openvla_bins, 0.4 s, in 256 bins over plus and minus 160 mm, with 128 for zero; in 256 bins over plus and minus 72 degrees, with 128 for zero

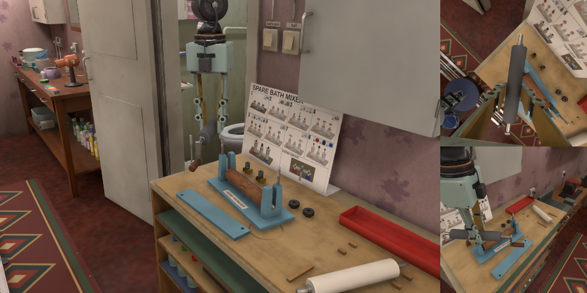R -25 -71 1097, 1 93 38, 96 9 -25, 41. Base. Camera 591, 0 -92 -38

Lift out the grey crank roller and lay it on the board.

100 157 163 128 154 139 45 128 128 128
